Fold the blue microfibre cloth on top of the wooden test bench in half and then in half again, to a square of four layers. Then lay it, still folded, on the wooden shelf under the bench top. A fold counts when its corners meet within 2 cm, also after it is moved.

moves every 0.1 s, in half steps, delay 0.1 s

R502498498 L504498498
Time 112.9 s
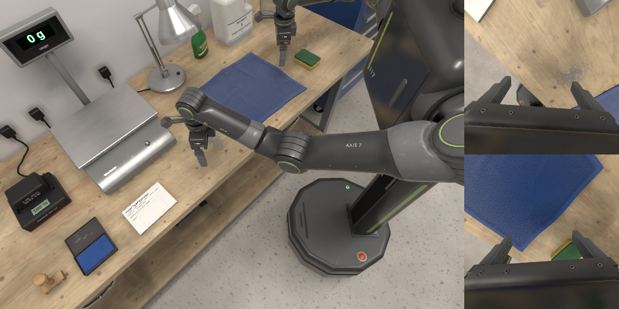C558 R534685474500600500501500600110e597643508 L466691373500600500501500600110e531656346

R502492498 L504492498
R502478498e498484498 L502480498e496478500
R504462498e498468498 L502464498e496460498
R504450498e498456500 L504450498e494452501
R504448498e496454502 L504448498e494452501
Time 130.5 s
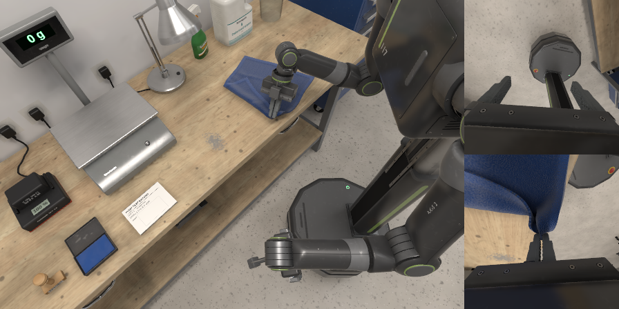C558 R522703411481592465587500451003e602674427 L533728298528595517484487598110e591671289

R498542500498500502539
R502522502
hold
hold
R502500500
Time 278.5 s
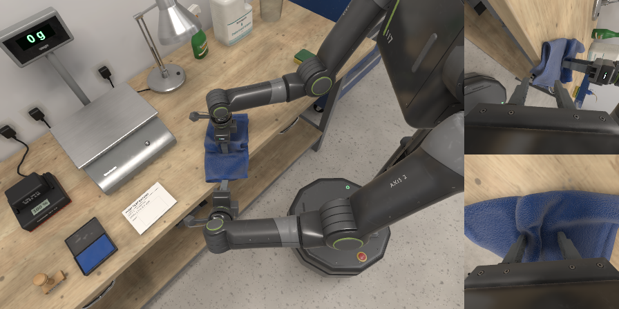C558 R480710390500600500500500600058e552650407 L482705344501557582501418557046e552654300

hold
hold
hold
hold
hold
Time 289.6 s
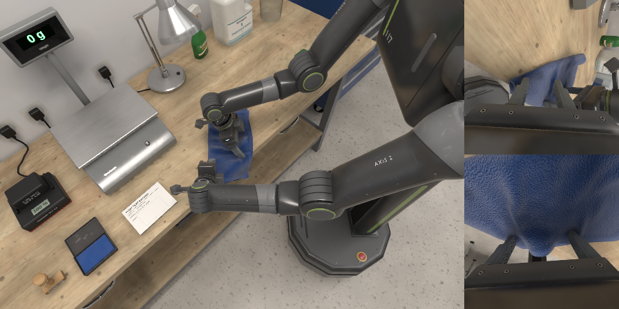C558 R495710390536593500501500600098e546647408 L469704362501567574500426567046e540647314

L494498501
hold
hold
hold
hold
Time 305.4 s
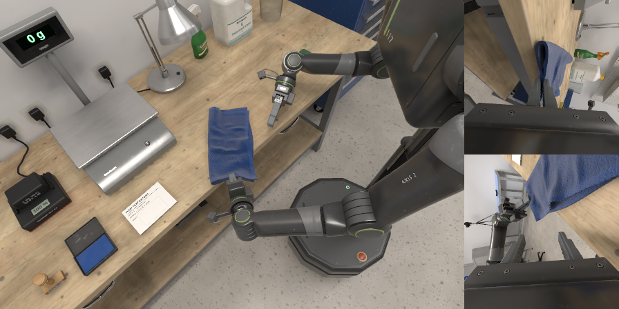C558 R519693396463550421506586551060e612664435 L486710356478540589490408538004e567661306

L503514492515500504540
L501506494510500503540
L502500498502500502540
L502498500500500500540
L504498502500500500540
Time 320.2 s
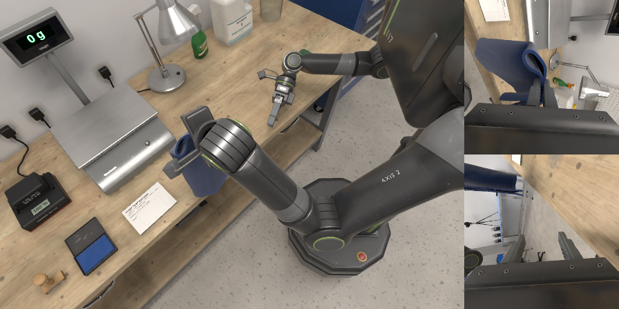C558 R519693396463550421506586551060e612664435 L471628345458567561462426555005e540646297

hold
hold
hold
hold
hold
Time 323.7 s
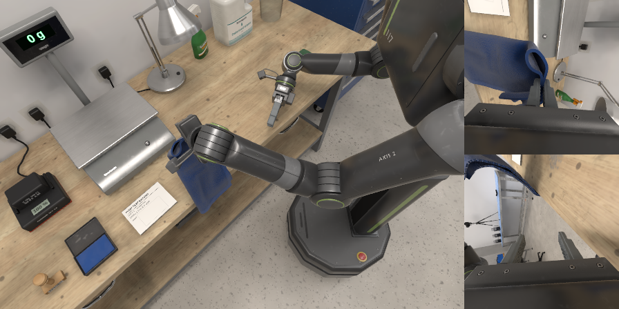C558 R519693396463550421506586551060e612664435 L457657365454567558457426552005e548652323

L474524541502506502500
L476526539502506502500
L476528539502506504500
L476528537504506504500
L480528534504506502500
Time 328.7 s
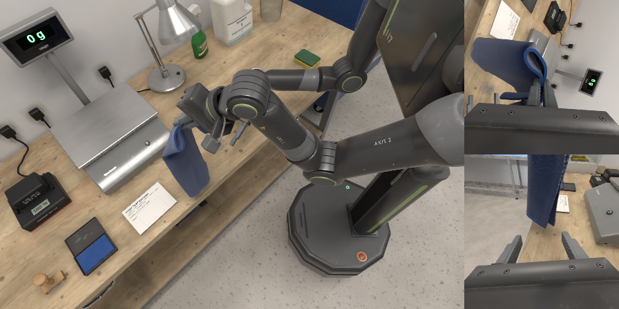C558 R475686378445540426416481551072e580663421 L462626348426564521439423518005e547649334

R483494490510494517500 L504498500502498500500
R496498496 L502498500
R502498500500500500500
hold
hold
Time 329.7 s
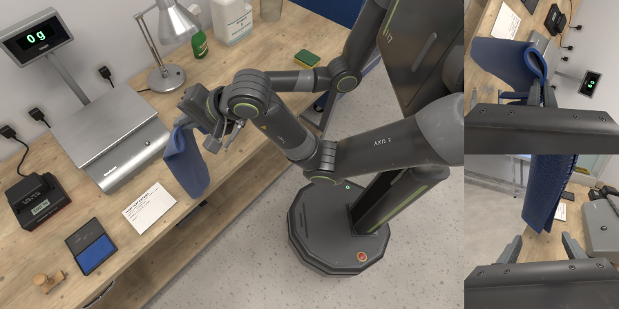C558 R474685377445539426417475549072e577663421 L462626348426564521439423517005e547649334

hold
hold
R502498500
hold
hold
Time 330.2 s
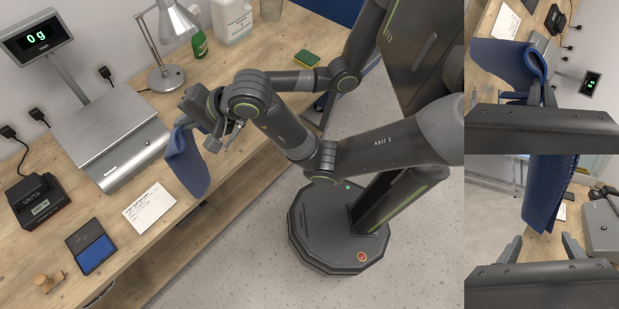C558 R474685377445539426417476549072e577663421 L462626348426564521439423517005e547649334

hold
hold
hold
hold
hold
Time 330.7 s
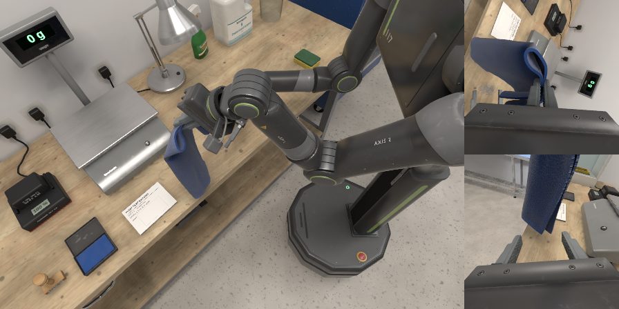C558 R474685377445539426417475549072e577663421 L462626348426564521439423517005e547649334

hold
hold
hold
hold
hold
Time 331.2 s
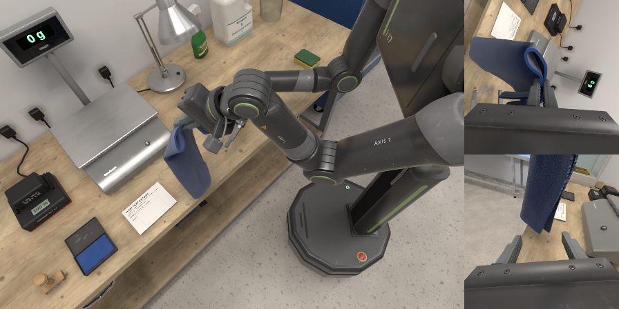C558 R474685377445539426417475549072e577663421 L462626348426564521439423517005e547649334

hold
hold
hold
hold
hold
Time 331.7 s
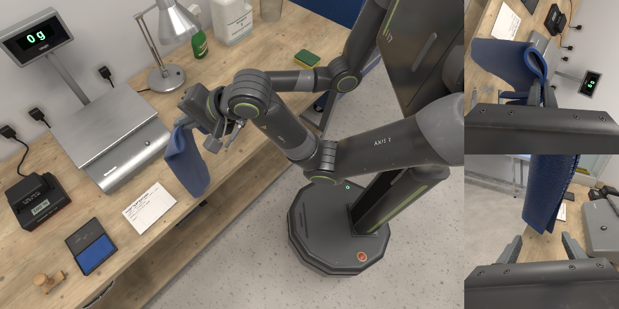C558 R474685377445539426417475549072e577663421 L462626348426564521439423517005e547649334

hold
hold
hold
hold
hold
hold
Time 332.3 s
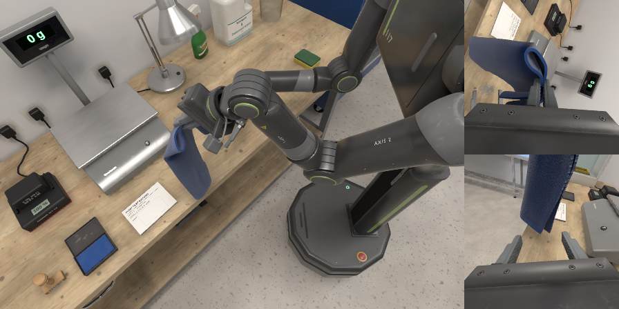C558 R474685377445539426417475549072e577663421 L462626348426564521439423517005e547649334

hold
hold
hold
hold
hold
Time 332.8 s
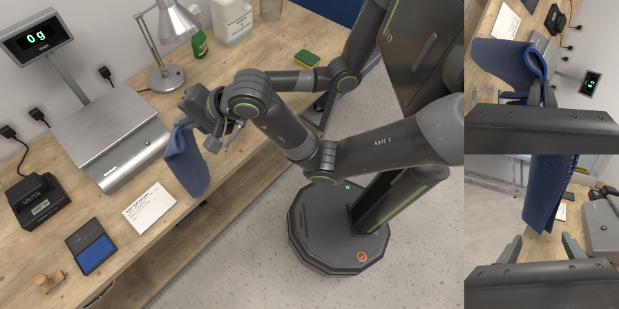C558 R474685377445539426417475549072e577663421 L462626348426564521439423517005e547649334

R488510485500500502492
R473524473
R466528467
R468528467
R472524469
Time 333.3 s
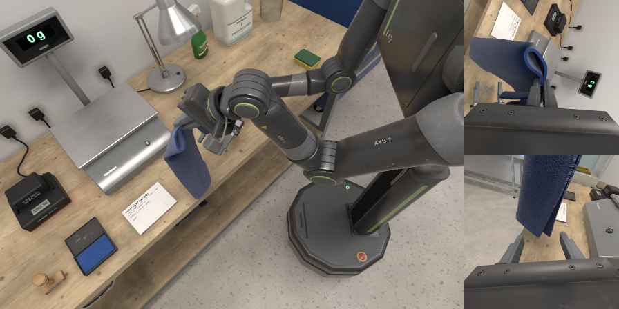C558 R467692371445539426417475549064e570661418 L462626348426564521439423517005e547649334

R477518472
R481512476
R488510479
R495504488
hold
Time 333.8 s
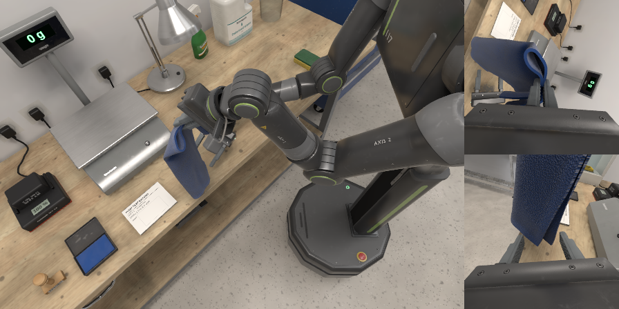C558 R461695365445539426417475549064e563658416 L462626348426564521439423517005e547649334

hold
R504498502500500500484
hold
hold
hold
hold
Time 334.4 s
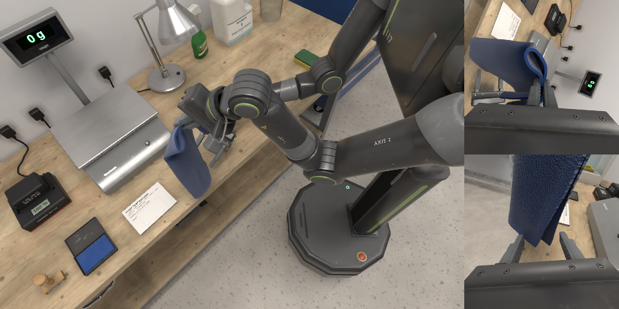C558 R462695365445539426417475549057e563658416 L462626348426564521439423517005e547649334

R502498500
R502498500500500500484
hold
hold
hold
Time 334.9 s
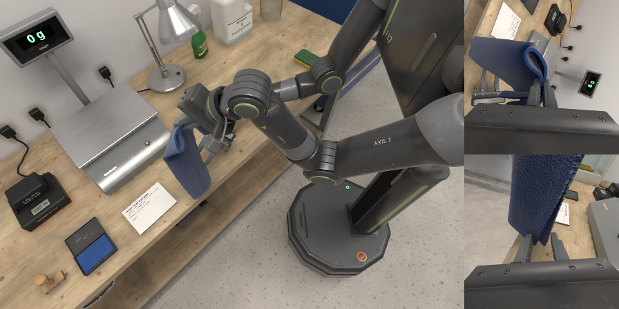C558 R461695365445539426417475549032e563658416 L462626348426564521439423517005e547649334

R502498500500500500490
R502498500500500500490
R502498500500500500490
R504498500500500500490
R504498500500500500504
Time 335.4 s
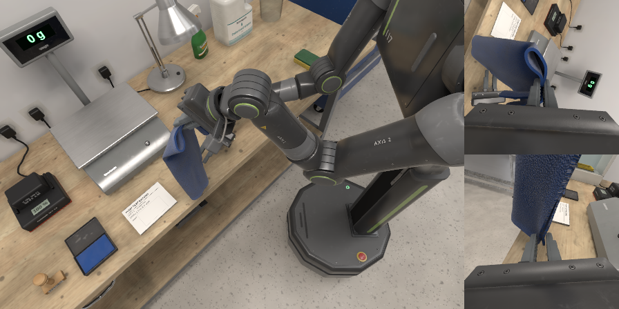C558 R461695365445539426417475549012e563658416 L462626348426564521439423517005e547649334

hold
R502498500500500500494
R502498500500500500492
R502498500500500500492
R502498500500500500495
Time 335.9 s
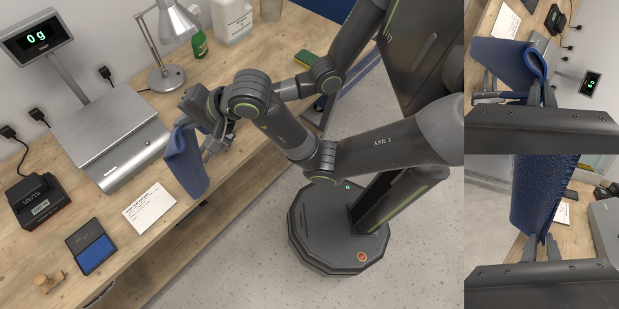C558 R461696365445539426417475549005e563658416 L462626348426564521439423517005e547649334

hold
hold
hold
hold
hold
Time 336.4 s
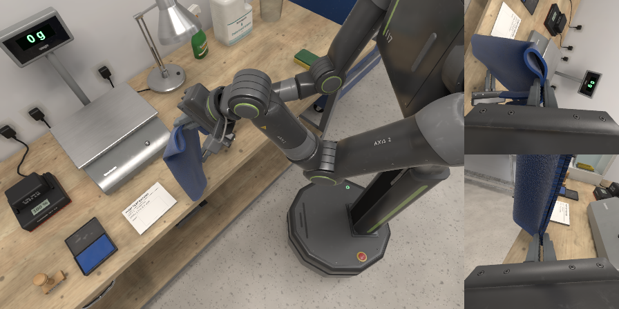C558 R461695365445539426417475549005e563658416 L462626348426564521439423517005e547649334

hold
hold
R504498500500500500490
hold
hold
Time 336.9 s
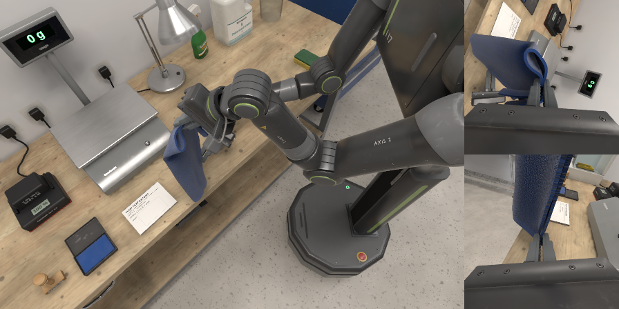C558 R461696365445539427417475549004e563658416 L462626348426564521439423517005e547649334

hold
hold
hold
hold
hold
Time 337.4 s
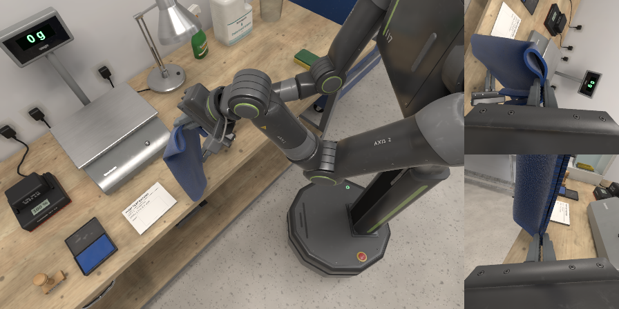C558 R461696365445539427417475549004e563658416 L462626348426564521439423517005e547649334

hold
hold
hold
hold
hold
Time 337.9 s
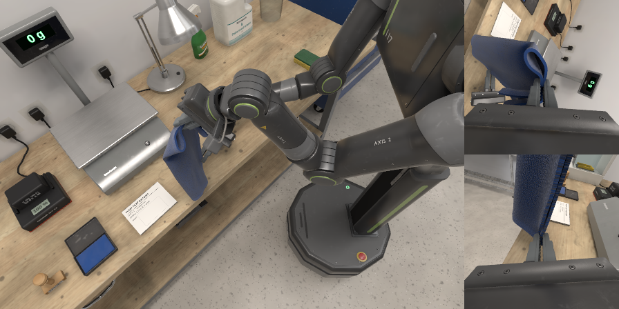C558 R461696365445539427417475549004e563658416 L462626348426564521439423517005e547649334

hold
hold
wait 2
R519498510499504488500 L518498498500504500500
R536498518495508474500 L534500496500510498500
R544498517493508469500 L538502496500512498500
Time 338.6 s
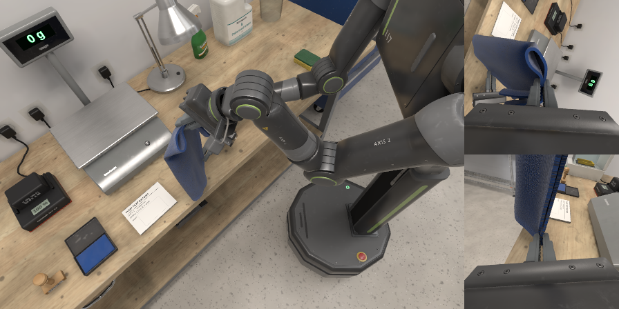C558 R466696368447544428416487553004e567659416 L466626348427564524439423521005e549650334

R542498514493508469500 L534502496500512500500
R538500512495510468500 L528504499500512500500
R535502508495510468500 L524506499500512500500
R535502504493508469500 L520508500500512500500
R534502502493508469500 L516508500500512500500
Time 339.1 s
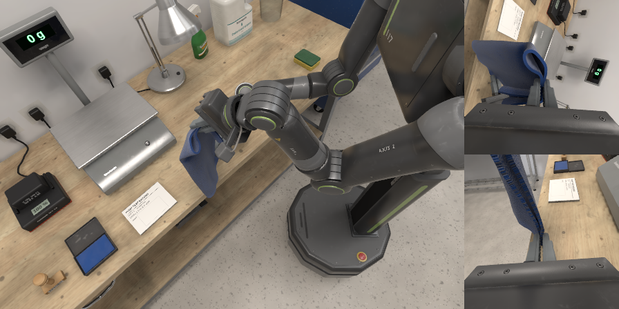C558 R475696370455554429421512560004e573661415 L472627347430564532442423527005e552653329

R534506498495508468500 L514512502500514500500
R534512494495508468500 L512516503500514500500
R531516493495508468500 L508520503500514502500
R529518493495508468500 L507524505500514502500
R526518495497508468500 L505526508500514502500
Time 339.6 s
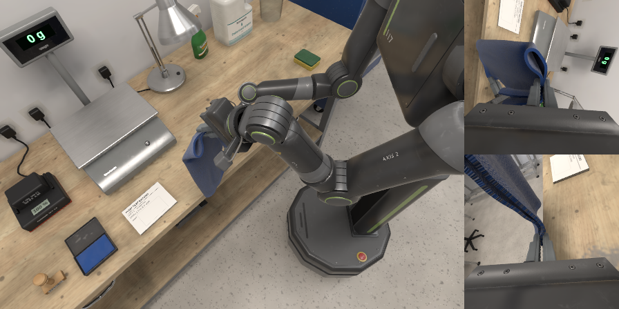C558 R483700368466562429433537564004e575661414 L475633348434564541446423534005e555656323

R522514496495510468500 L503524510500514502500
R518512496495510468500 L496522519502514502500
R516514498495510468500 L485520528502516504500
R514512500497512468500 L476522535500518504500
R514512500497514468500 L468520542500518502500
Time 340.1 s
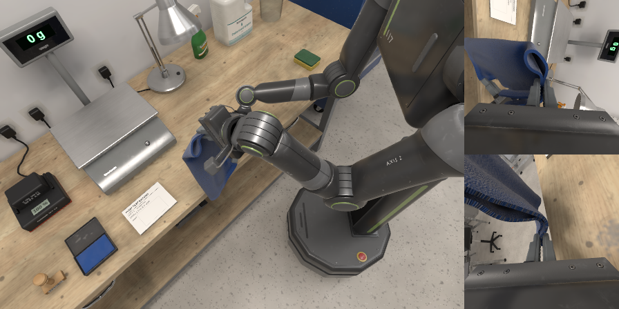C558 R488704368479567429454558568004e572661414 L471640354440562551453421540005e557656322

R512510499495514470500 L467520546502518502500
R510508499495514470500 L467522544502516504500
R510508499495514470500 L470526539502516504500
R508508499495514472500 L472528537502516504500
R508506499495514472500 L474532535502516504500
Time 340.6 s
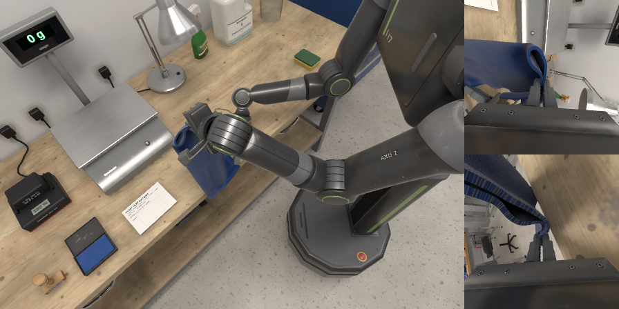C558 R490707367488568428482570569004e569660415 L462647366448560561461420545005e552654325

R506504499495516472500 L474534537502516502500
R506504499495514474500 L474538535500514502500
R506504499496510480500 L474538535500512504500
R504502500497506488500 L474538535502510502500
R504498500499504494500 L476538535502508502500
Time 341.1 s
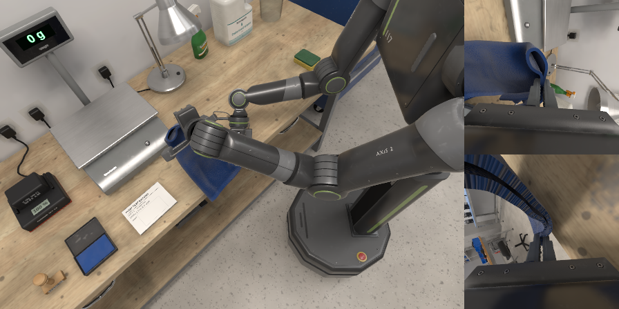C558 R491709367494567426504574567004e566659416 L453659377455558568468418548005e547650327

R502498500 L475538533
L477540533502504502500
L477540533
L479538530500502502500
L488522517
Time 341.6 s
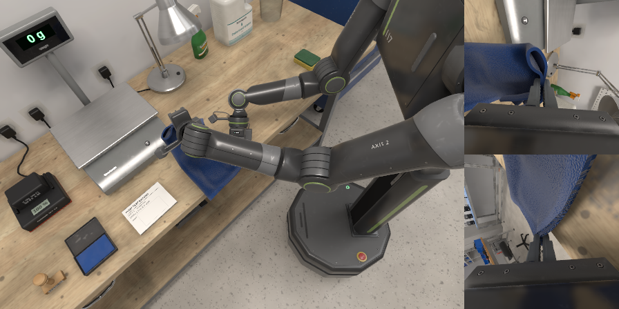C558 R491709367494567426505574567004e566659416 L446670386457557570470418548005e542646330

L498504504
hold
hold
hold
hold
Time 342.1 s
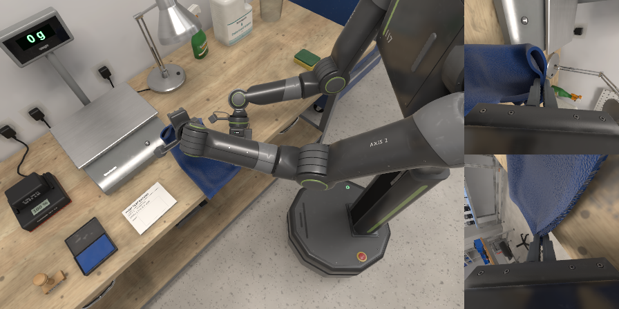C558 R491708367494567426505574567004e566659416 L446670386457557570470417548005e541646330

hold
R504498498 L512518495
R506498497 L521538490502500502500
R506498497 L526542483
R506498497 L528534479
R506498495 L529526475500502502500
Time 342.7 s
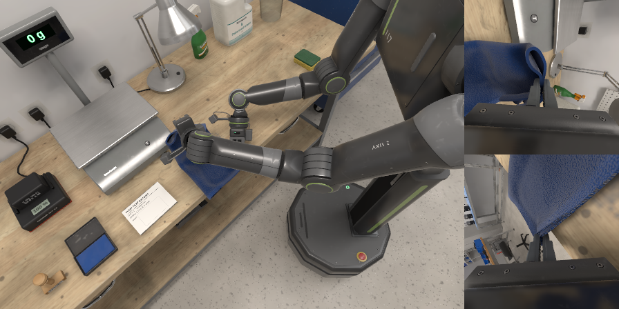C558 R491708367494567426505574567004e567659416 L450678383456556571471417547005e547650329

L533522472502502502500
R504498498 L535520468
L537516466502500502500
R504498498 L537518466
L535522468502500502500
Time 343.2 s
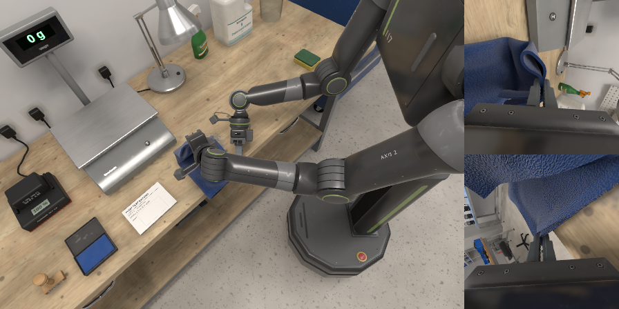C558 R492708366494567426505574567004e567659415 L459685373456554572471416546005e556656324

L533522468
R504498500 L533524468502498502500
L533524468500496502500
L529522473500496502500
L518512484
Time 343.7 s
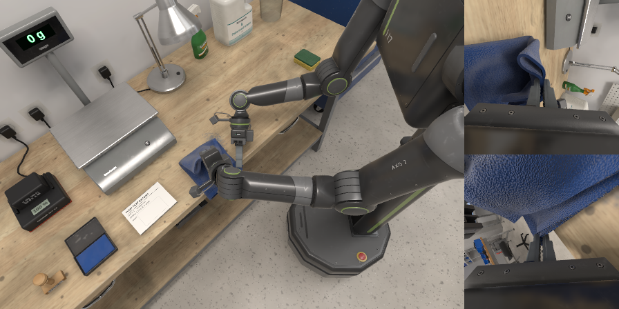C558 R492708366494567426505574567004e567659415 L467691365454553571471415545005e566660319

L508504495
hold
hold
R502498500
hold
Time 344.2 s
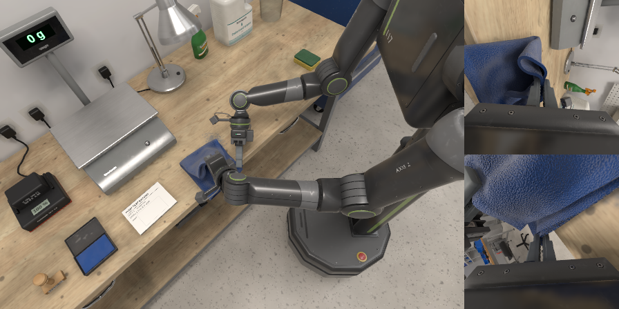C558 R492708366494567426505574567004e567659415 L468692364454553571471415544005e567661318

hold
hold
hold
hold
hold
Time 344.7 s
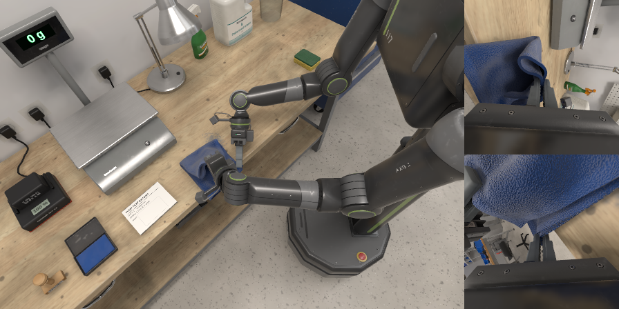C558 R492708366494567426505574567004e567659415 L468692364454553571471415544005e567661318

hold
hold
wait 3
L504498500
L515500492502498502500
L524502483
